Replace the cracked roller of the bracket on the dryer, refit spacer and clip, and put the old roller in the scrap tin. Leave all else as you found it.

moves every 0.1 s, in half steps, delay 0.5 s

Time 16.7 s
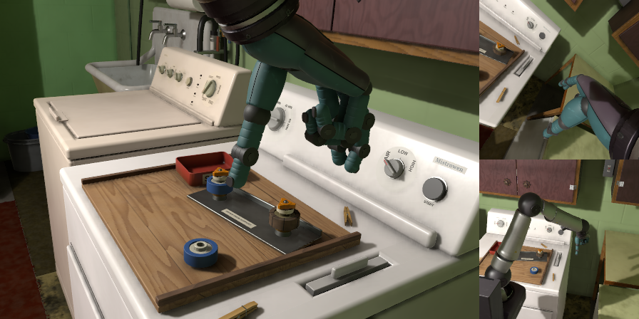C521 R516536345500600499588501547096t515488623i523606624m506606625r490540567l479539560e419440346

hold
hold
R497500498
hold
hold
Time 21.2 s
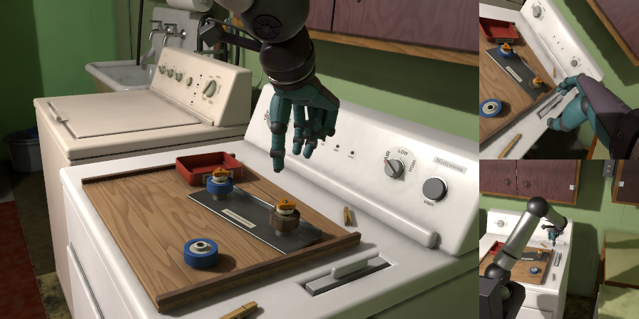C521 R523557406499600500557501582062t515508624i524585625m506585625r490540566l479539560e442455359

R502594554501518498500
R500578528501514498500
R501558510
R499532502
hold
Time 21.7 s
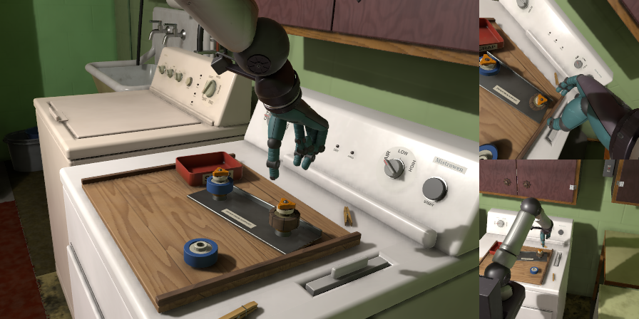C521 R525573429499600500570501571062t515508624i524585625m506585625r490540566l479539560e449465377

hold
hold
hold
hold
hold
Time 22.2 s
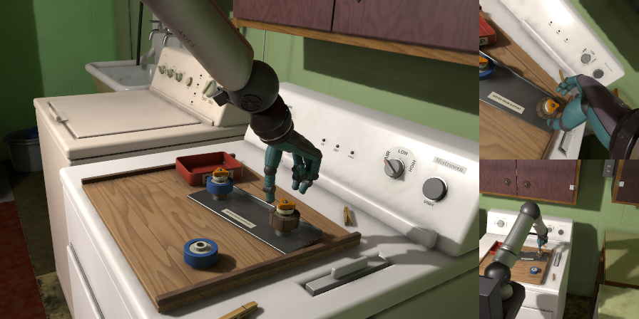C521 R526585432500600500574500567062t515508624i524585625m506585625r490540566l479539560e453472380

hold
R500510496498500499500t500505500i500495500m500495500
R501522494
R500530496t500505500i500495500m500495500
R499530497t500504500i500495500m500495500
R499522497t500504500i500495500m500495500
Rt500504500i500495500m500495500
Rt500504500i500495500m500495500
Rt500504500i500495500m500495500
Rt500504500i500495500m500495500
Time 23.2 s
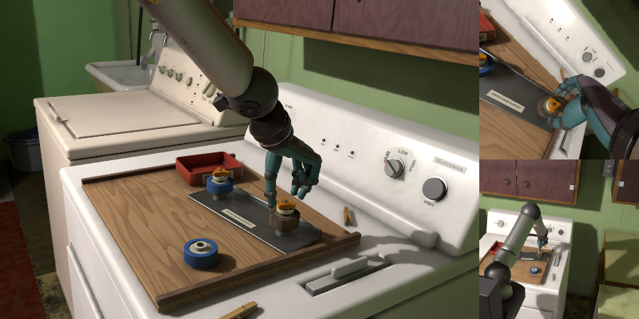C521 R526587432500600500574500567053t515513624i524581625m506580625r490540566l479539560e454473380

Rt500504500i500495500m500495500
Rt500504500i500495500m500495500
Rt500505500i500495500m500495500
Rt500505500i500495500m500495500
Rt500502500i500499500m501500500
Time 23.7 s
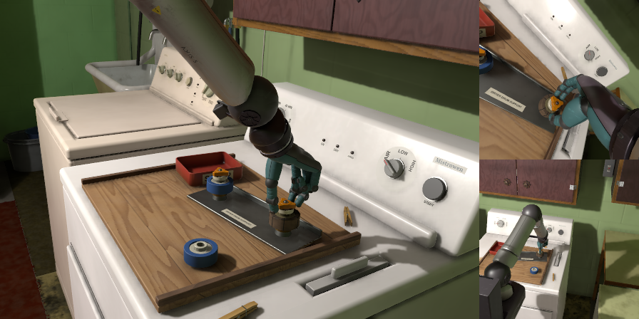C521 R526590432500600500574500567038t515519624i524572625m506572625r490540566l479539560e455475380

R497502498t501512497i499494498m500494497r500500499l500500499
R497502498t502524493i498489497m500488495r500500497l501500497
R497498498t503532488i498484495m499484493
R498494499r500500497l501501497
R498492499t503532488i498483494m499483493r500500497l501500497
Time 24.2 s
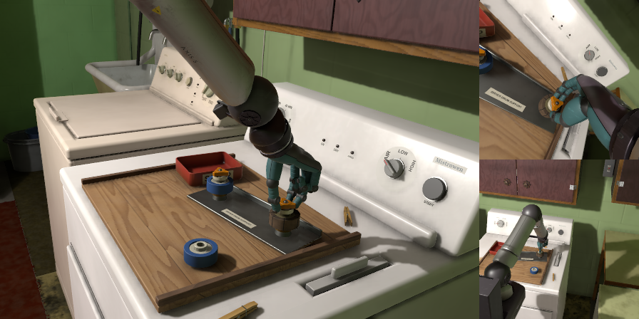C521 R526590432500600500574500567028t515524625i524566626m506566626r490540566l479539560e455475380

R498492499r500500497
R498494499t503531488r500500497l500500498
hold
Rr500501497l500500498
hold
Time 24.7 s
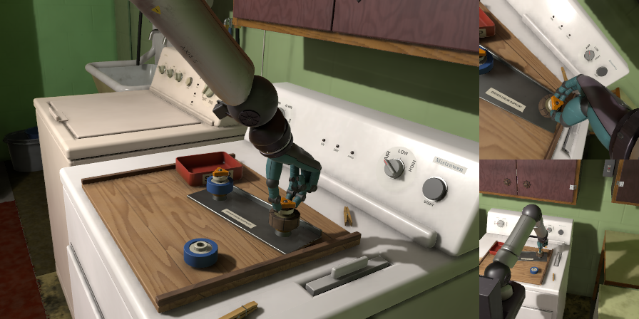C521 R526589432500600500574500567024t515526624i524565625m506566625r490540563l479540556e455475380

Rr500501498l500501498
hold
R498494499t503528490i498486495m499485494r500501498
R499484497t503525492i498487496m499486495l500501499
R490476497t502523493i498488496m499487495r499501499
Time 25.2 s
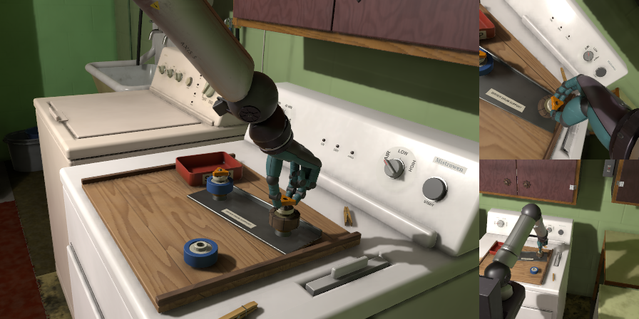C521 R526588432500600500574500567024t515526624i524565625m507565625r490541559l479540553e454474380

R474476497t502521494i499489497m499488496r499502499
R447484496t502520494m499489496
R418496495t502520494i499490497
R396514492t502519495m499490496
R385530493i498491497
R387546494
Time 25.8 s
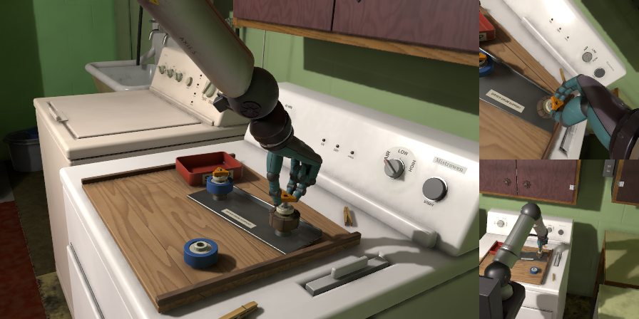C521 R526586432500600500574500567024t516526624i524565625m507565626r490542556l478541551e453473380

R394562493t501519495e526522446
R413572495502500501500i499491498e537542450
R438572495t501518495e540554461
R465562497e532548479
R483548497e524538490
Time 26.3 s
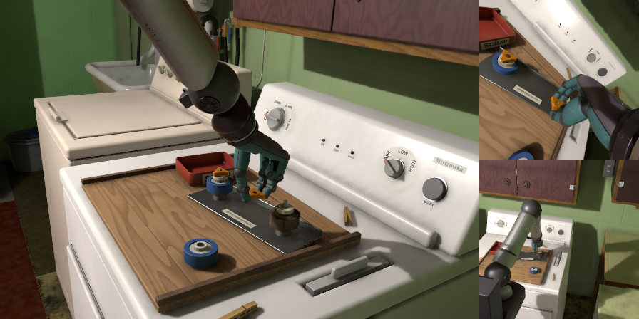C521 R510586431501600500574500567025t516525624i524565625m506565626r490543556l478542551e450466374

R494530499e514522496
R498516499e505508498
Re499500502
hold
hold
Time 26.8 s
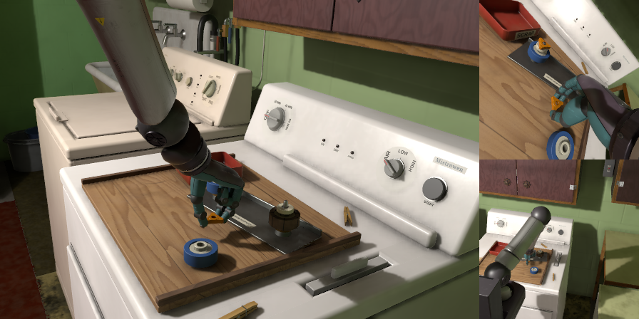C521 R492601430500600500574500567025t516525624i523565626m506565625r490543556l478541551e459476365

hold
hold
R498504499
R498508499
R498512499
